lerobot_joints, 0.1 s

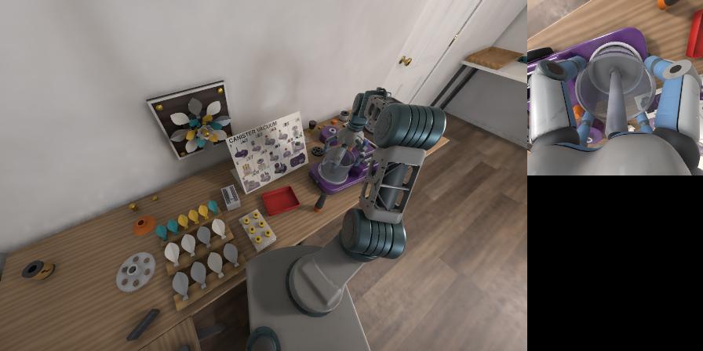R joints 62 -43 28 89 0 63 -65, 539 -289 183, 0 0 -100, 71 71 0, 127, tips 0 -73 158, 74 0 158, 0 73 158, -72 0 158. Torso joints 576. Base. Head -8 52. Camera 14 152 781, 61 -9 -79, -14 -99 0
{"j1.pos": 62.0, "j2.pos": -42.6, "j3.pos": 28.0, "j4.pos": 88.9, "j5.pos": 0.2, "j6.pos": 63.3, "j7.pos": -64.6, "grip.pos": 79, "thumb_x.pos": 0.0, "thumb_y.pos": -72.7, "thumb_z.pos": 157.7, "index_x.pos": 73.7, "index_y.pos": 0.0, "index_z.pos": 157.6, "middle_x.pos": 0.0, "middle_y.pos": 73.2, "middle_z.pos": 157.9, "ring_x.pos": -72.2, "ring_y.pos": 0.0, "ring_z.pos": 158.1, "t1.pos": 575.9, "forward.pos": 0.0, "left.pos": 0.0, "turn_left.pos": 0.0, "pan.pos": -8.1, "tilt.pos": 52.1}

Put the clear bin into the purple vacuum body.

{"j1.pos": 62.1, "j2.pos": -42.7, "j3.pos": 28.0, "j4.pos": 89.1, "j5.pos": 0.3, "j6.pos": 63.0, "j7.pos": -64.6, "grip.pos": 71, "thumb_x.pos": 0.0, "thumb_y.pos": -73.7, "thumb_z.pos": 157.7, "index_x.pos": 72.7, "index_y.pos": 0.0, "index_z.pos": 157.6, "middle_x.pos": 0.0, "middle_y.pos": 73.2, "middle_z.pos": 158.9, "ring_x.pos": -73.2, "ring_y.pos": 0.0, "ring_z.pos": 158.1, "t1.pos": 576.0, "forward.pos": 0.0, "left.pos": 0.0, "turn_left.pos": 0.0, "pan.pos": -8.1, "tilt.pos": 52.1}
